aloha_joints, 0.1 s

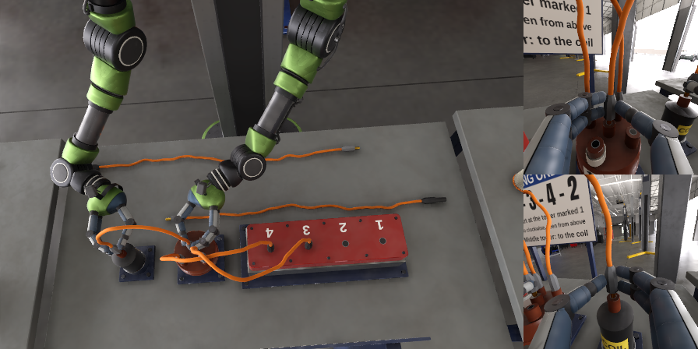R joints 40 6 51 88 -95 -34, 543 -316 169, 97 26 2, 26 -97 0, 11, tips 0 -13 144, 12 15 146, -12 15 146. L joints -39 6 54 135 -31 -52, 543 -144 155, 94 -34 -9, -35 -94 -6, 10, tips 0 13 143, 12 -14 145, -12 -14 145. Torso joints 809. Base. Camera 780 28 1040, -41 0 -91, 6 100 -3
[-0.674, 0.104, 0.945, 2.364, -0.548, -0.906, 0.08, 0.000, 0.013, 0.143, 0.012, -0.014, 0.145, -0.012, -0.014, 0.145, 0.695, 0.104, 0.893, 1.540, -1.651, -0.585, 0.09, 0.000, -0.013, 0.144, 0.012, 0.015, 0.146, -0.012, 0.015, 0.146, 0.809, 0.000, 0.000, 0.000]

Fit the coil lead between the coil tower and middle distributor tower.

[-0.673, 0.106, 0.941, 2.363, -0.550, -0.905, 0.00, 0.000, -0.008, 0.133, 0.012, 0.007, 0.135, -0.012, 0.007, 0.136, 0.693, 0.108, 0.888, 1.540, -1.649, -0.587, 0.00, 0.000, 0.012, 0.131, 0.012, -0.010, 0.134, -0.012, -0.007, 0.135, 0.809, 0.000, 0.000, 0.000]
